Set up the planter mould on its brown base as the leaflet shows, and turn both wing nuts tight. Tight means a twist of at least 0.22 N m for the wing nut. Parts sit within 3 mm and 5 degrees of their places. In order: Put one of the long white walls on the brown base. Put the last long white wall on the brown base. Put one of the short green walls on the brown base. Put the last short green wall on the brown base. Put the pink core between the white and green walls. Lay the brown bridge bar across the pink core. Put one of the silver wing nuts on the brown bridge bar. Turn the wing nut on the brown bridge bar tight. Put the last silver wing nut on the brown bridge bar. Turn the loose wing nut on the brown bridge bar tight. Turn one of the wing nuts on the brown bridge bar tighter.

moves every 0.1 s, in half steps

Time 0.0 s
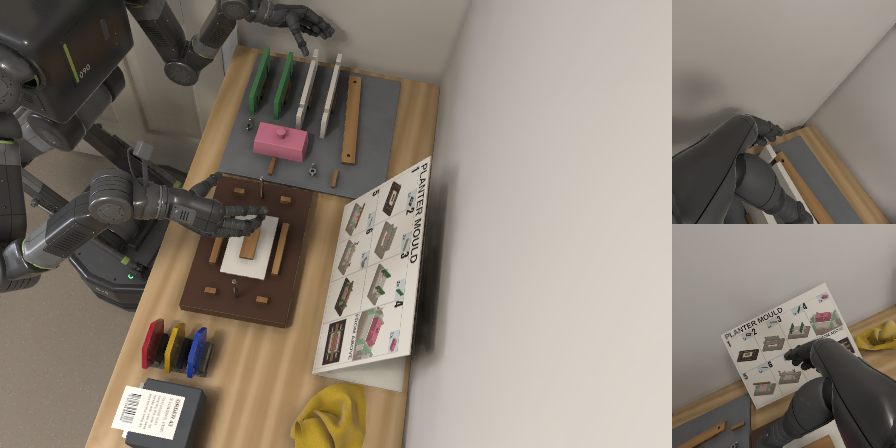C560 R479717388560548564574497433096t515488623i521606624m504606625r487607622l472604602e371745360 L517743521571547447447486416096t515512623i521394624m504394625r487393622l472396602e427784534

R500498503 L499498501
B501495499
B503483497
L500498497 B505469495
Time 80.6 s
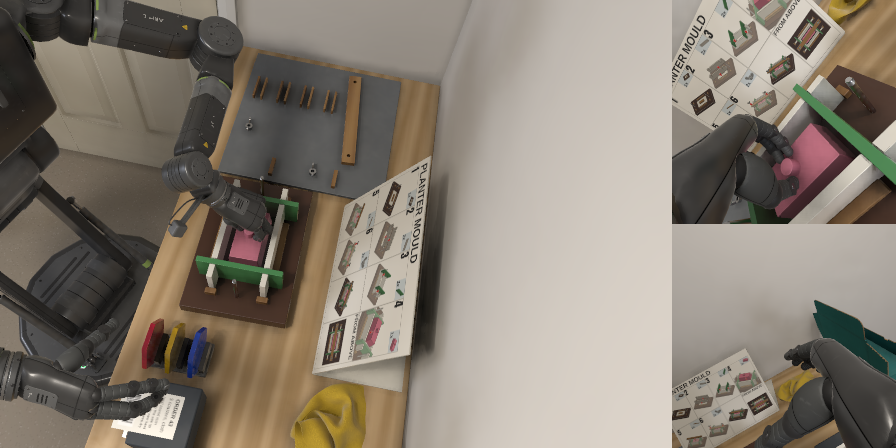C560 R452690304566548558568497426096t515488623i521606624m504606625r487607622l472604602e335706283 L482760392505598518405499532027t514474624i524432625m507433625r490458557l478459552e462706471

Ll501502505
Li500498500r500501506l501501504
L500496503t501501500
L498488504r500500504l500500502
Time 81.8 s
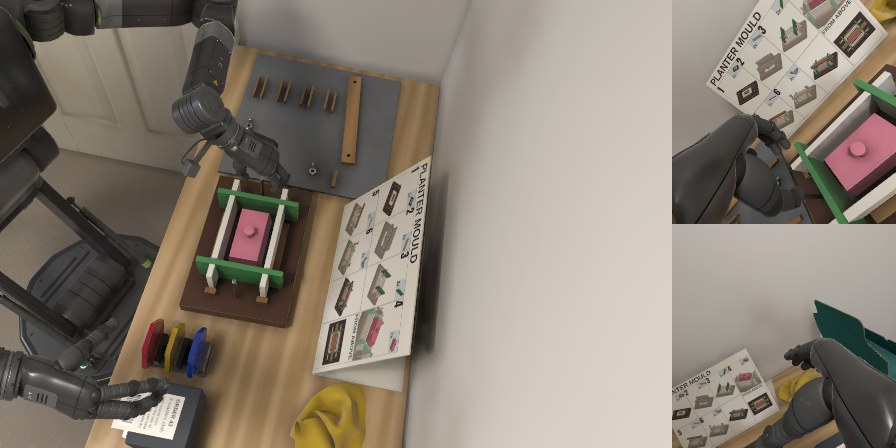C560 R452690304565548558568497426096t515488623i521606624m504606625r487607622l472604602e335706283 L488737413504599515404500528050t515486624i524421625m507420625r490459566l479461559e460694490

L535450602496494501500e459460596
L539456603496494501500
L542466603496494501500
L548476606496494501500
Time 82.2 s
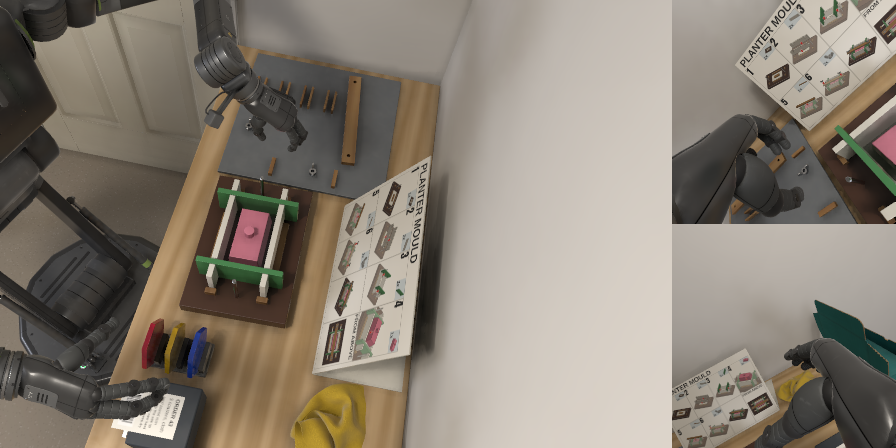C560 R452690304565548558568497426096t515488623i521606624m504606625r487607622l472604602e335706283 L497729433503599512403500524050t515486624i524421625m507420625r490459566l479461559e451686508

L551488603496492501500
L555502602494492500500
L558516597494494500500
L559530592494494500500
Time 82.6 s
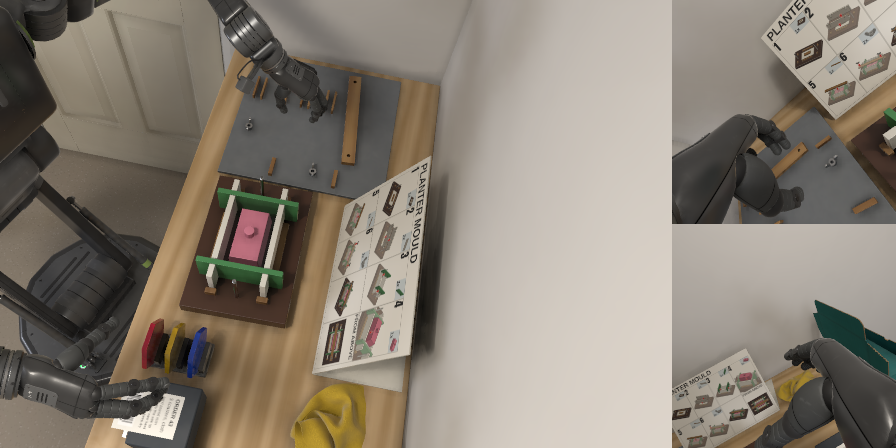C560 R452690304566548558568497426096t515488623i521606624m504606625r487607622l472604602e335706283 L508731453502600509402500520050t515486624i524421625m506420625r490459566l479461559e440682520

L561538588494492500500
L563550584494494500500
L563558578496494501500
L561564574497494500500
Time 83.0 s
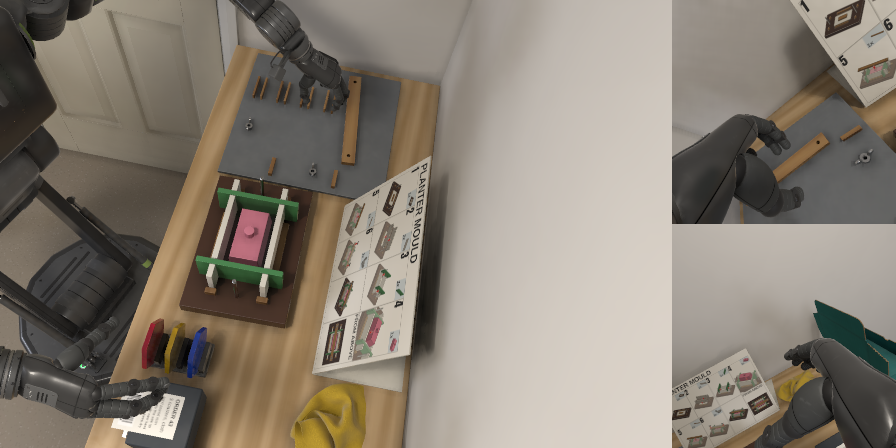C560 R452690304566548558568497426096t515488623i521606624m504606625r487607622l472604602e335706283 L521741470500600505401499515050t515486624i524421625m506420625r490459566l479461560e437682523

L560568567496494498500
L560574567496494498500
L560576561496494498500
L558578558496494498500e531528468
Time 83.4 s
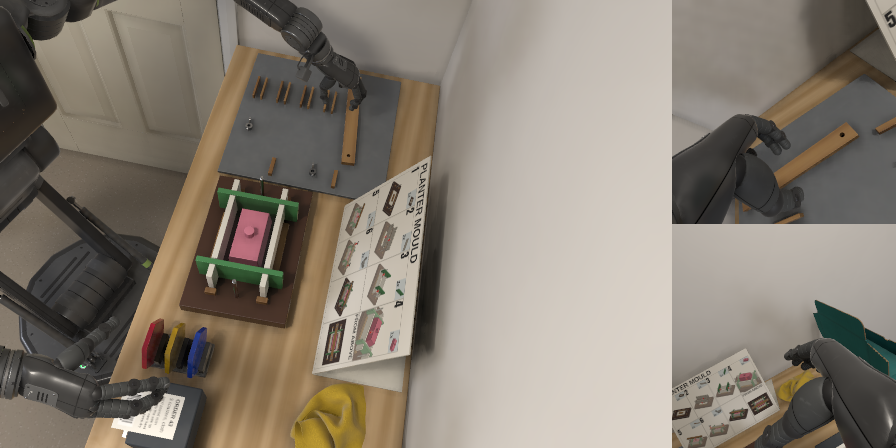C560 R452690304566548558568497426096t515488623i521606624m504606625r487607622l472604602e335706283 L533757483500600502401500511050t515486624i524421625m507420625r490459566l479461560e440687519

L555578553497496500500
L547570544497496500500
L534564534
L521546519499498499500
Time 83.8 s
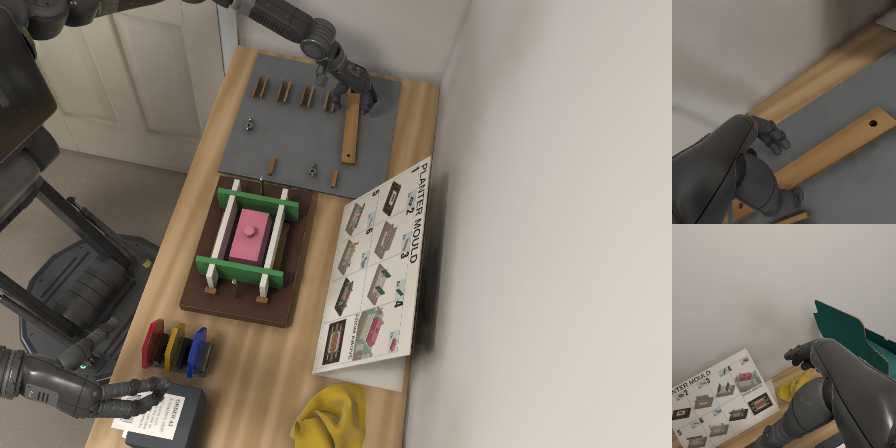C560 R452690304565548558568497426096t515488623i521606624m504606625r487607622l472604602e335706283 L542771492499600500400499509050t515486624i524421625m506420625r490459566l479461560e446694512

L510528507
hold
L499502499
hold
hold
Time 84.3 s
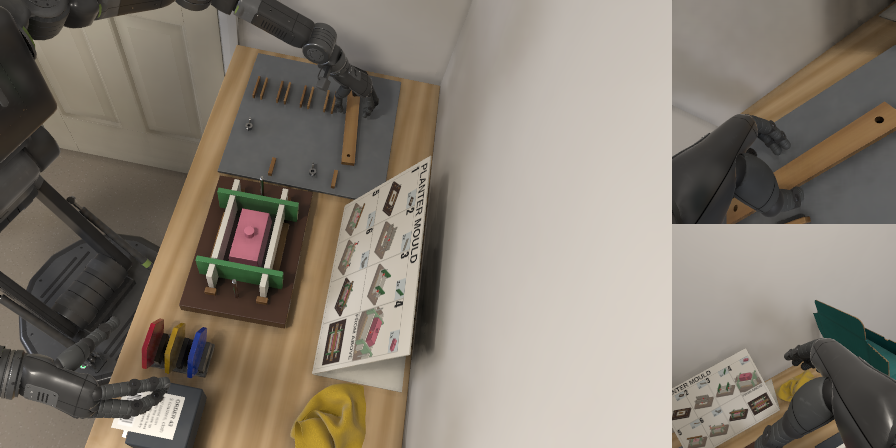C560 R452690304565548558568497426096t515488623i521606624m504606625r487607622l472604602e335706283 L543774493500600500400500509050t515486624i524421625m507420625r490459566l479461560e447696509

hold
hold
hold
L497496497
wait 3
L499500499
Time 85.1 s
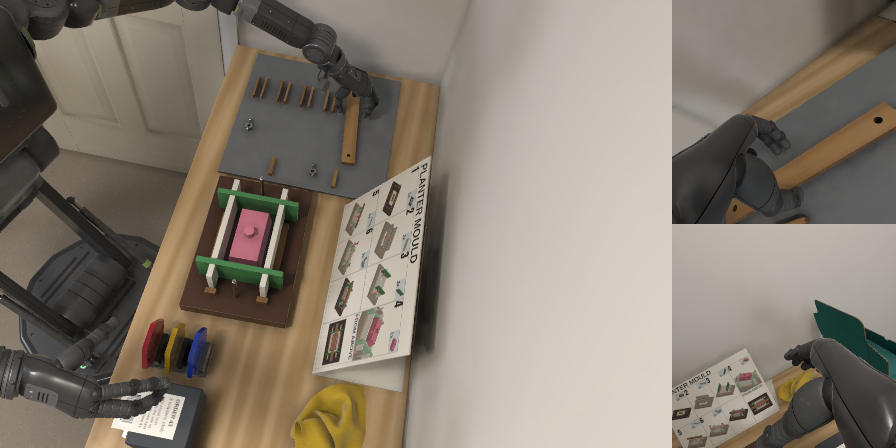C560 R452690304565548558568497426096t515488623i521606624m504606625r487607622l472604602e335706283 L543774492500600500400500509050t515486624i524421625m507420625r490459566l479461560e447696509

L499506499
L500512497
L499518499
L497518497
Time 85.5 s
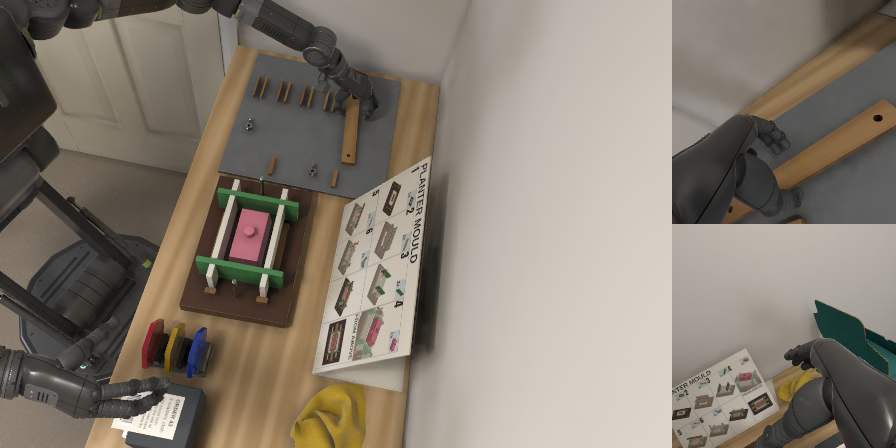C560 R452690304565548558568497426096t515488623i521606624m504606625r487607622l472604602e335706283 L543776492500600500400500509050t515486624i524421625m506420625r490459566l479461560e448698508

L499516499501500499500
L499512499
L499508499
L497502500
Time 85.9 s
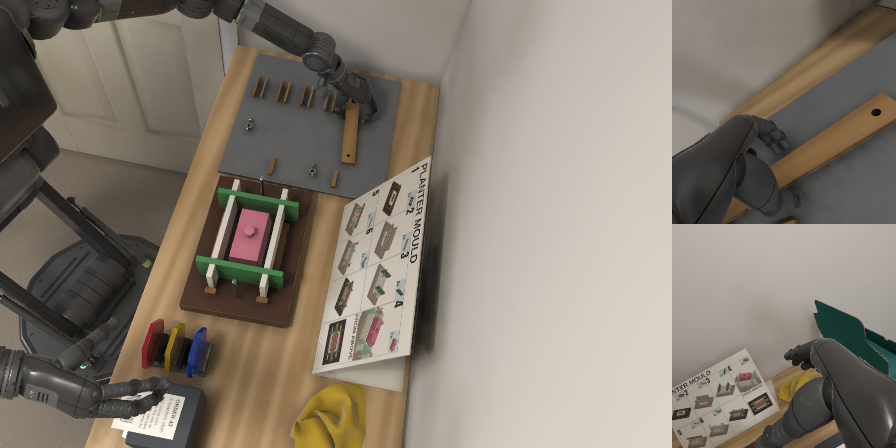C560 R452690304565548558568497426096t515488623i521606624m504606625r487607622l472604602e335706283 L543780492500600500400500509050t515486624i524421625m506420625r490459566l479461560e448700506

hold
Lt500496500i500502500m500502500
Lt500490500i500508500m500508500
Lt500488500i500511500m500511500
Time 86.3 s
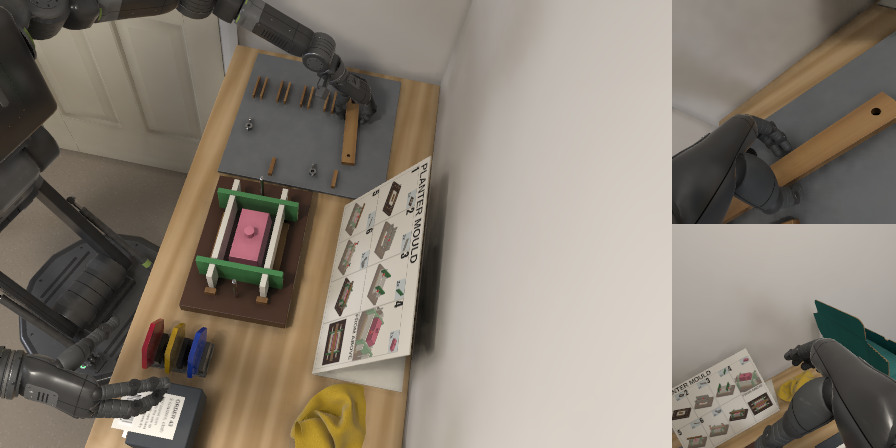C560 R452690304565548558568497426096t515488623i521606624m504606625r487607622l472604602e335706283 L543780492500600500400500509039t515480624i524426625m506425625r490459566l479461560e448700506

Lt500494500i500507500m500508500
Lt500497499i500501500m500501500r500500499l500500499
Lt500493498i500501499m500500499r500500497l500500497
hold
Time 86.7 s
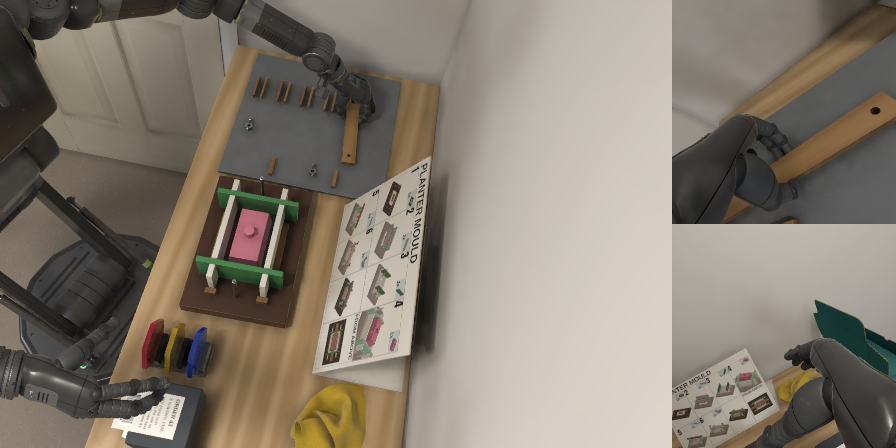C560 R452690304565548558568497426096t515488623i521606624m504606625r487607622l472604602e335706283 L543780492500600500400500509032t515475624i524429625m507428625r490459564l479461558e448700506

Lt500493499i499504500m500503499r500500497l501500497
Lt501495499m500504499r500500497l501500498
Ll500500498
Lt501494499m499504499r500500497l500500498
Lt501493499i500504499l500500498
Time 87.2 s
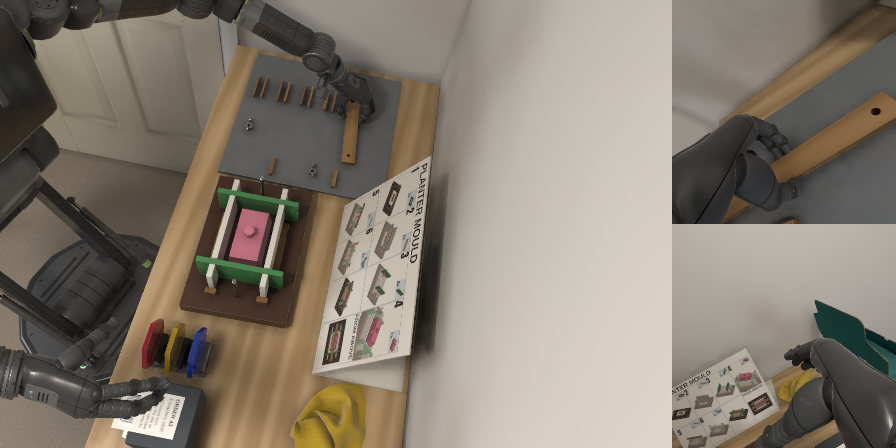C560 R452690304565548558568497426096t515488623i521606624m504606625r487607622l472604602e335706283 L543780492500600500400500509031t515475624i523430625m506429624r491460561l479461554e448700506

L499490499r499500497l500499498
L497480500
L495462494
L486446483m500503500r500499498l500499499
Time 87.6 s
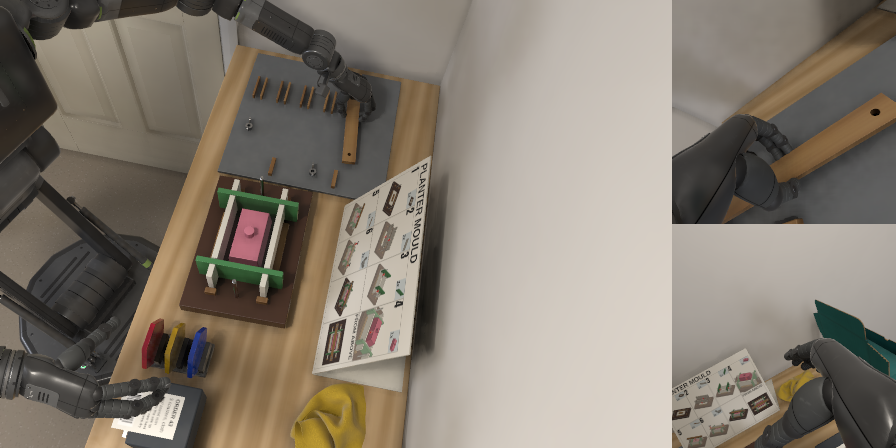C560 R452690304565548558568497426096t515488623i521606624m504606625r487607622l472604602e335706283 L543777492500600500400500509031t515475624i524430625m506430624r490460558l478460552e448698508

L477436464500502500500
L464432444
L453436426r500498499l500499499
L446442416500502500500
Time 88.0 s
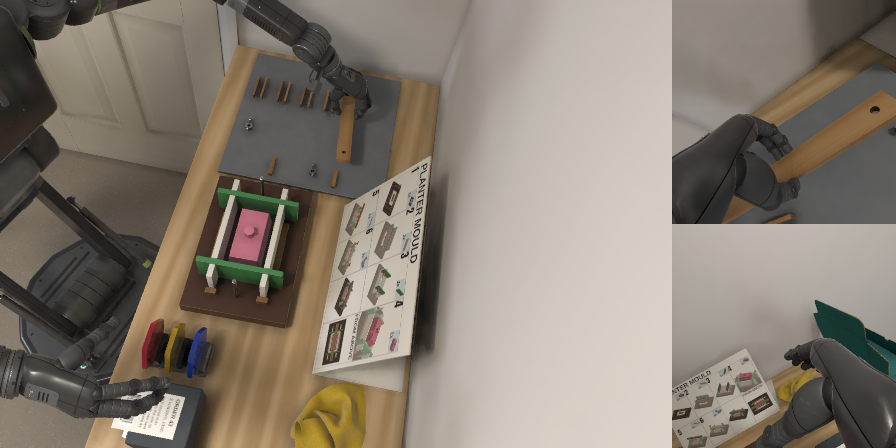C560 R452690304565548558568497426096t515488623i521606624m504606625r487607622l472604602e335706283 L537765482500600500400500510031t515475624i524430625m506429625r490458556l478458551e444691514

L443450411
L442452406
L442456406499502501500e501486501
L442458406
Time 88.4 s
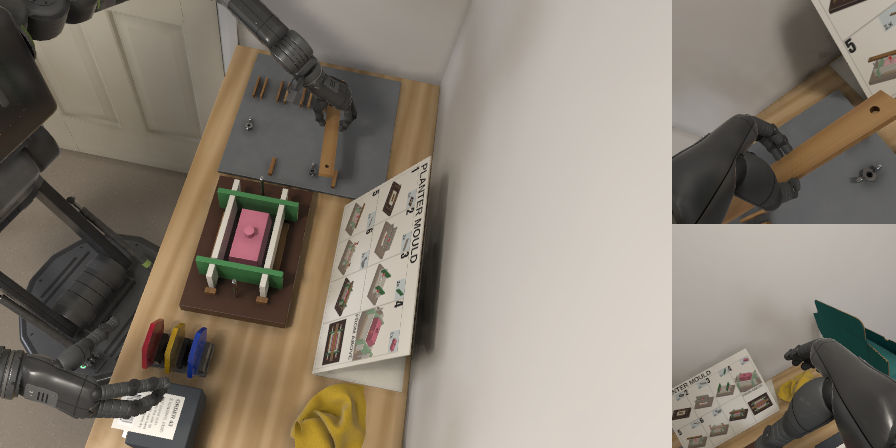C560 R452690304565548558568497426096t515488623i521606624m504606625r487607622l472604602e335706283 L526755464501600500401501511031t515475624i524430625m506429625r490457556l478458551e443688517

L441462408
L441466405500502500500
L441468405500504500500
L439472403
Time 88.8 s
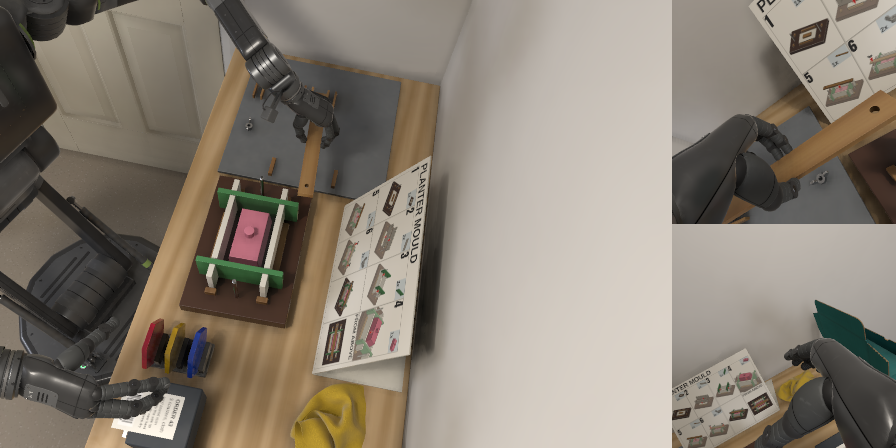C560 R452690304565548558568497426096t515488623i521606624m504606625r487607622l472604602e335706283 L514749445501600500401501512031t515475624i524430625m506429625r490457556l478458551e446689513

L439478403
L438482402501502501500e535514453
L438486402e538514445
L438488402500502500500
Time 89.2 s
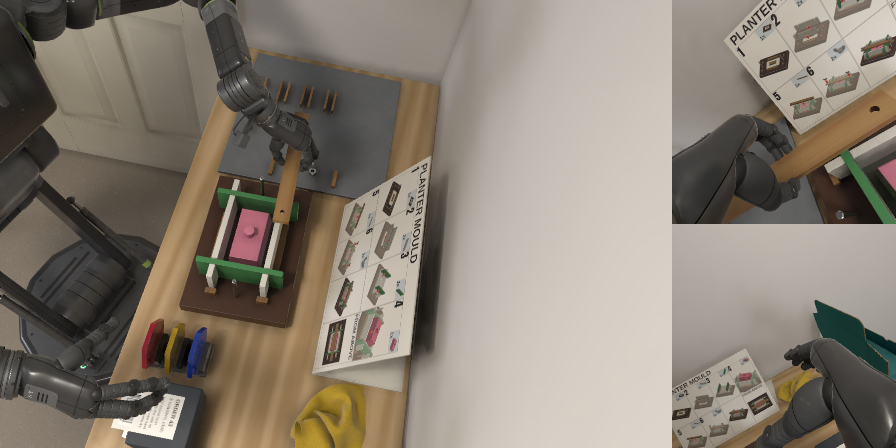C560 R452690304565548558568497426096t515488623i521606624m504606625r487607622l472604602e335706283 L502745425501600500401501513031t515475624i524430625m506429625r490457556l478458551e452692504

L438494402499504501500
L438496402
L441500405
L442504409500502500500e528522413
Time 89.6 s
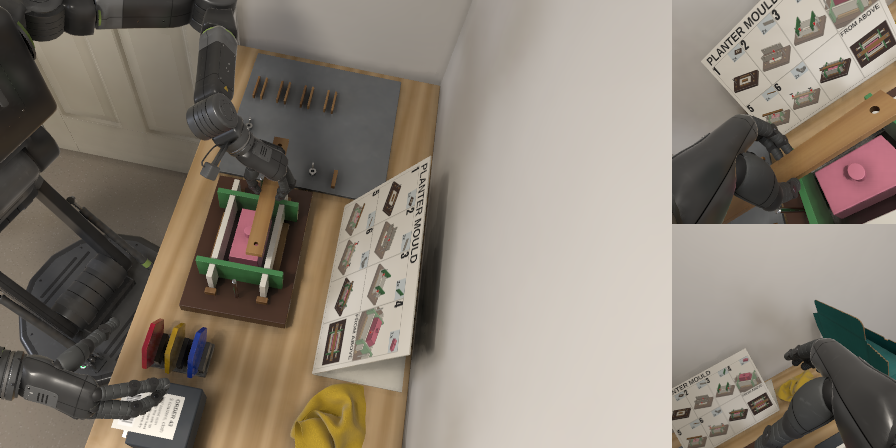C560 R452690304565548558568497426096t515488623i521606624m504606625r487607622l472604602e335706283 L490745406500600500401500515031t515475624i524430625m506430625r490457556l478458551e459697489

L449508422
L461512441500502500500
L474516464t499493499
L488514484
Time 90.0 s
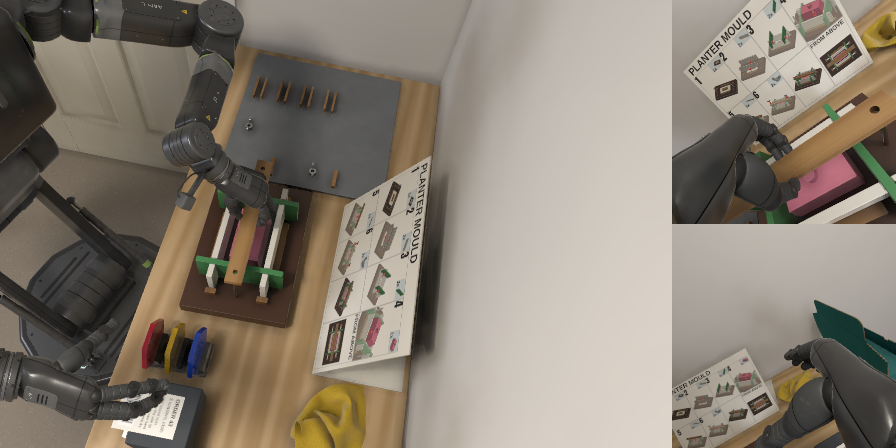C560 R452690304565548558568497426096t515488623i521606624m504606625r487607622l472604602e335706283 L482748393500600500401500516031t515475624i524430625m506430625r490457556l478458551e462701476

L496510496
L499504501
hold
hold
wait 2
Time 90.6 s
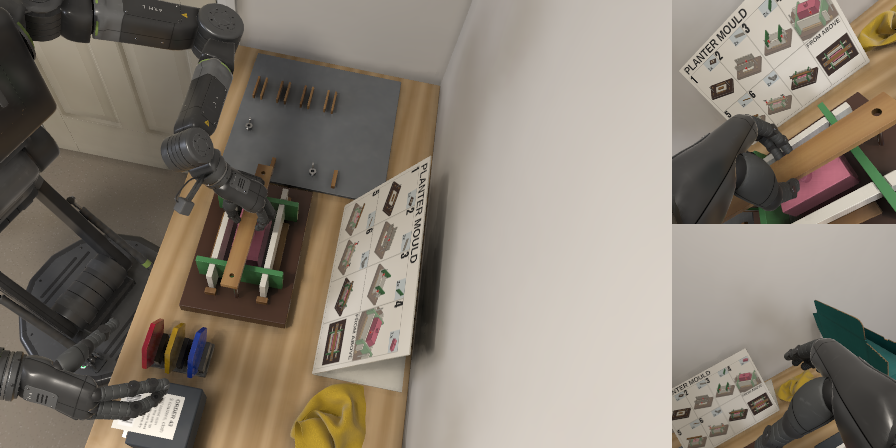C560 R452690304566548558568497426096t515488623i521606624m504606625r487607622l472604602e335706283 L482749392500600500401500516031t514475624i524430625m506429625r490457556l478458551e462702476

L498498504t502493498m500504498
L500498506
hold
hold
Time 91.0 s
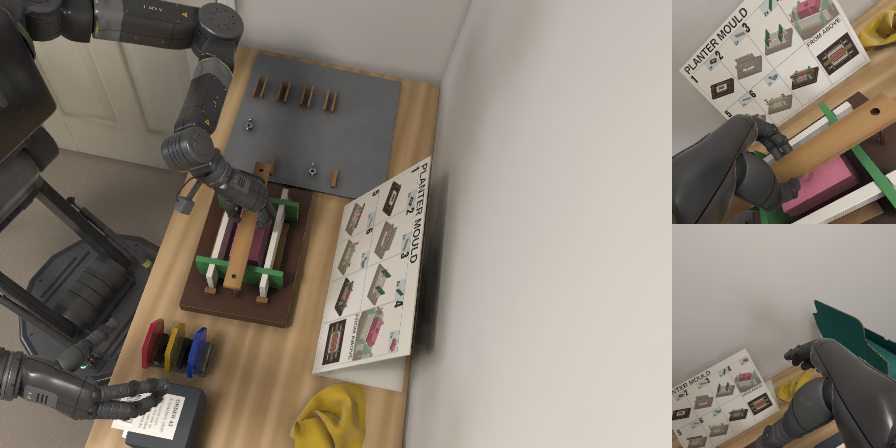C560 R452690304566548558568497426096t515488623i521606624m504606625r487607622l472604602e335706283 L482749392500600500401500516031t515475624i524430625m506430624r490457556l478458551e462702476

hold
L499500501
L499502501497500500500
L499504501
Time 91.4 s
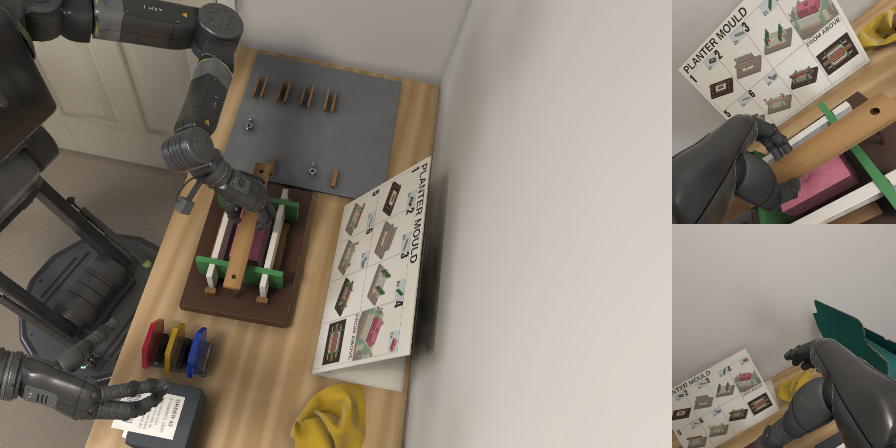C560 R452690304565548558568497426096t515488623i521606624m504606625r487607622l472604602e335706283 L482750392500600499401500516031t515475624i524430625m506430624r490457556l478458551e462702476

L499506501497502500500
L499508501
L500508503
L500508503
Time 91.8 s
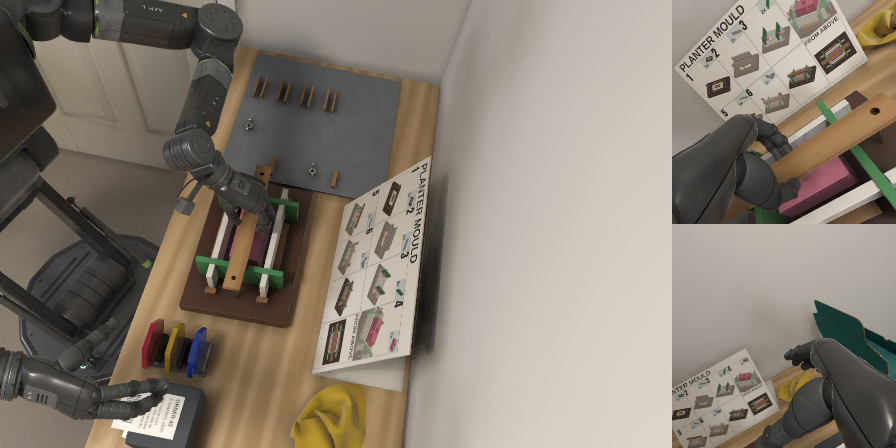C560 R452690304565548558568497426096t515488623i521606624m504606625r487607622l472604602e335706283 L482752392500600498401500517031t515475624i524430625m506430624r490457556l478458551e461703477

L499510501t499493499
L499510501
L499508501
L499508501
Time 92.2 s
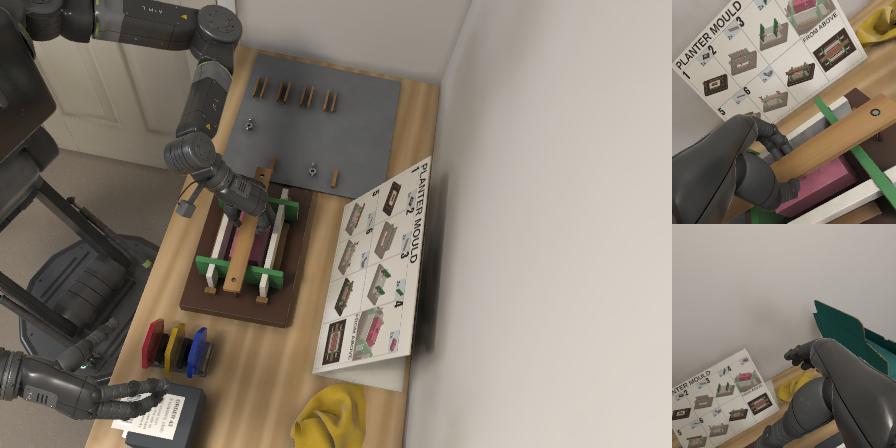C560 R452690304565548558568497426096t515488623i521606624m504606625r487607622l472604602e335706283 L482754392500600498401500517031t515475624i524430625m506430624r490457556l478458551e461704477

L499510501t500493499m500502500
L499510501
L500510503
L498510504
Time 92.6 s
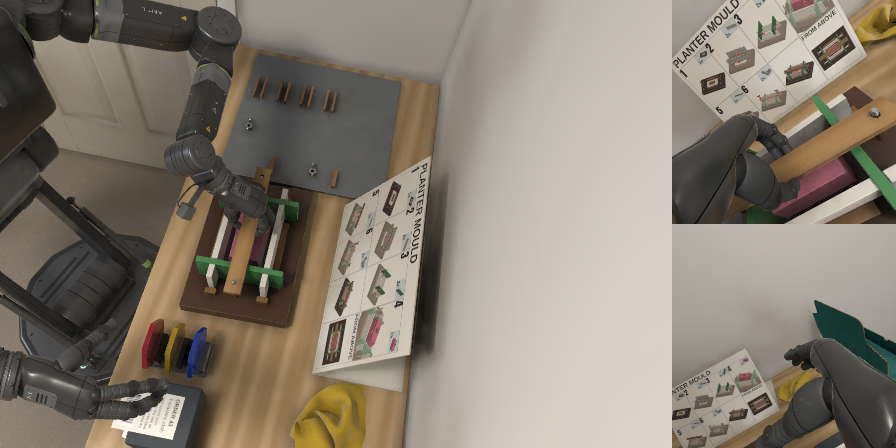C560 R452690304566548558568497426096t515488623i521606624m504606625r487607622l472604602e335706283 L482756392500600498401500517031t515475624i524430625m506430625r490457556l478458551e460705477

L498510504
hold
hold
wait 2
L498500504499498501500
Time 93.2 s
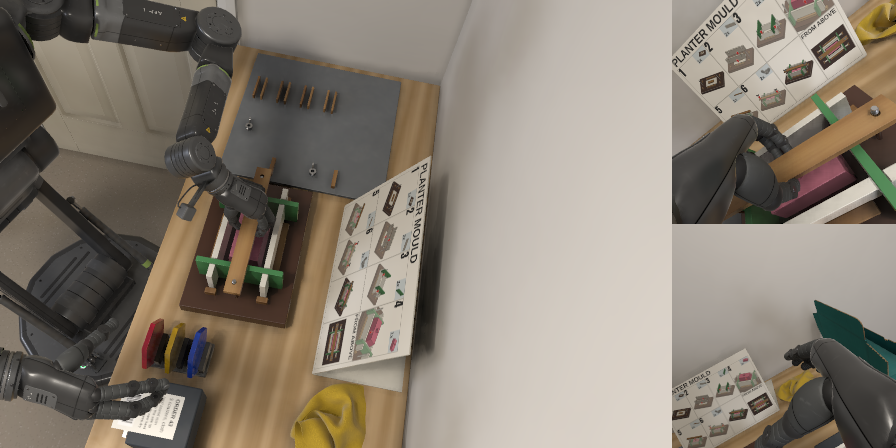C560 R452690304566548558568497426096t515488623i521606624m504606625r487607622l472604602e335706283 L482757392500600498401501517031t515475624i524430625m506430625r490457556l478458551e460706477

L497498503496498501500
L497498503496500501500
L497500503496500501500
L497500503496498501500
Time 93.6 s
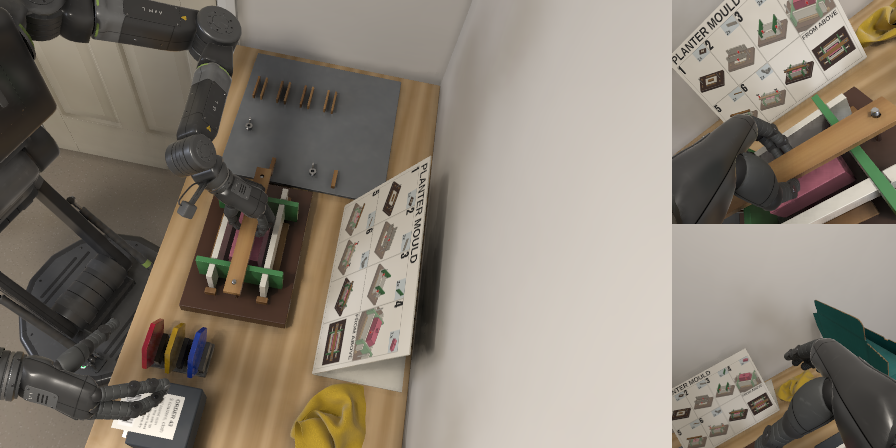C560 R452690304565548558568497426096t515488623i521606624m504606625r487607622l472604602e335706283 L482756392499600495401500516031t514475624i524430625m506430625r490457556l478458551e460706478

L497500503496498501500
L499500501494500500500
L499500501
L499500501
